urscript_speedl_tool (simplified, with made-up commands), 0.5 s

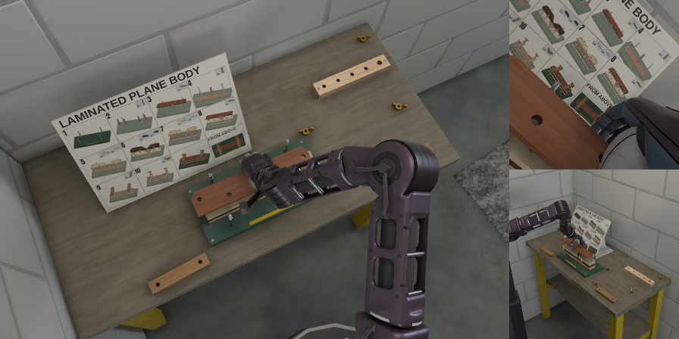R 8 1044 367, 0 100 -1, -44 0 90, 54, tips 12 6 104, 17 72 105, 3 73 105, -11 73 102, -23 69 91. Base. Camera 1177, 1 94 35, 100 -1 0

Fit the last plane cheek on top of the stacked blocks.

speedl(in_tool([-0.029, 0.001, 0.022, 0.00, 0.01, 0.01]), a=5)
rq_move(133)
set_thumb([0.000, 0.000, 0.000])
set_index([0.000, 0.000, 0.000])
set_middle([0.000, 0.000, 0.000])
set_ring([0.000, 0.000, 0.000])
set_little([0.000, 0.000, 0.000])
set_base([0.000, 0.000, 0.000])
